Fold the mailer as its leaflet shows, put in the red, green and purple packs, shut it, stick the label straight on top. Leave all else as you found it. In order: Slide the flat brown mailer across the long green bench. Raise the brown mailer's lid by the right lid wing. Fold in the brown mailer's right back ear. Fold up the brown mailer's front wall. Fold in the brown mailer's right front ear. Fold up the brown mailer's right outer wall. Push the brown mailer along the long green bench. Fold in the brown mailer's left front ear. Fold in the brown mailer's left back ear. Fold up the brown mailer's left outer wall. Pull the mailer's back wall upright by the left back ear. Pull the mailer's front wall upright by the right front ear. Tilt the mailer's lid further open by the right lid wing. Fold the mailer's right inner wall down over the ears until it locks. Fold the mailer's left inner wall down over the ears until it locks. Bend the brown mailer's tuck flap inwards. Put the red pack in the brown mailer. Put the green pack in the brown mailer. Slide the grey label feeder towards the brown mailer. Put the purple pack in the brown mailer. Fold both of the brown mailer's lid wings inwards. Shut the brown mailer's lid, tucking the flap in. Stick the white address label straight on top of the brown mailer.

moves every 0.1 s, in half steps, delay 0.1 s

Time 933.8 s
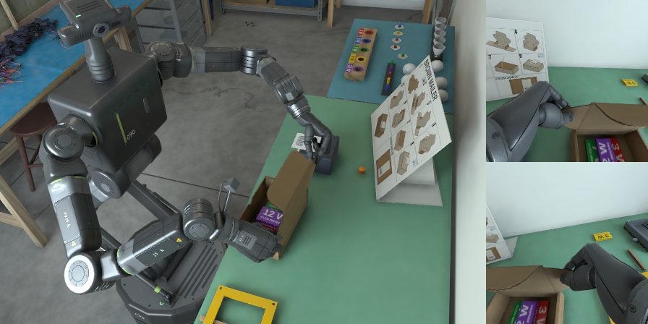C545 R503717393543573553573507432000t515539625i517554626m506543574r490540566l478539560e392713374 L536717457480573434403493522000t515461625i516446626m506456574r490460566l479461560e495696567

Rt503520491i504479490 Lm500500497r500500497
Rm500500497r500500497l501500497 Li501520491m500500497r500500497l501499497
Rt502520492i501480491m500500497r500500497l501500497 Lt502480492m500500497r500500497
Rm500500497 Lt503480492m500500497r500500497
Rm500500497r500500497l500500498 Lm500500497r500500497l500500498
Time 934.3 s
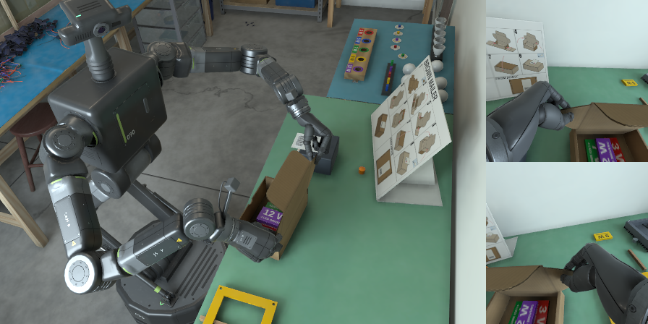C545 R503717394542573553573507432000t514540624i517552625m506544570r490540562l479539556e392713374 L536717457480573434403493522000t515461624i517449626m506456569r490460561l479460555e495696567

Rm500500497r500500497l500500498
R497496503500502500500 L498498501500498500500m500500497r500499497l500500498
R494496505500512500500t504520492m500500497r500501498l500501498 L494498502501490502500
R491496508498522501500 L490498503503480500500
R486496512497532503500 L483496504503470500500m500499498r500499499l500499499
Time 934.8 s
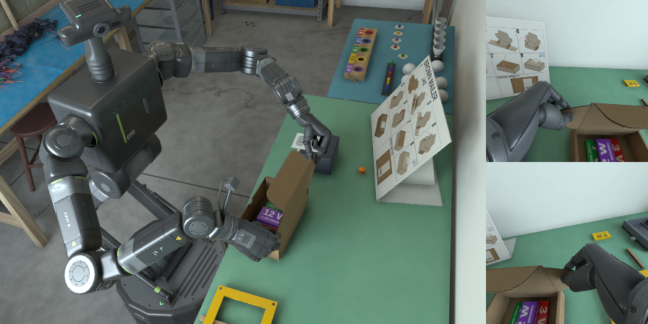C545 R503717394545573551570507429000t515540624i518552626m506544566r490540558l479540552e392713374 L535717457482573434402492519000t515461624i517449626m506456564r490459557l479460552e495697567

R483496517497538503500m500501498r499501499l500501499 L480496504504462499500
R481496521497542500500e515510511 L476496502504458499500e506504476
R481494524497542500500 L472496500503456497500t505480492r499499499l500499499
R483494530497542500500m500501499r500501499l500501499 L468494496502456496500
R486494533497542500500 L465494493502458496500
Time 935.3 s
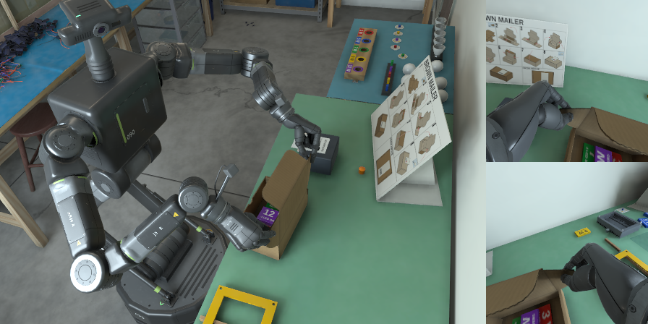C545 R499716396557575533544506411000t514541624i518552626m506545563r490541557l478541551e394715376 L532716458504575434401494487000t513460624i517448626m506455563r490458556l478458551e496698564

R488496542496540498500 L460496487500460497500
R489498546496536495500t506517493r500501499 L455500483499464496500
R489502552494530492500 L450504482497470490500
R486506551492524488500 L449506483494476487500
R486508551491516484500 L450510485491484484500e498520460
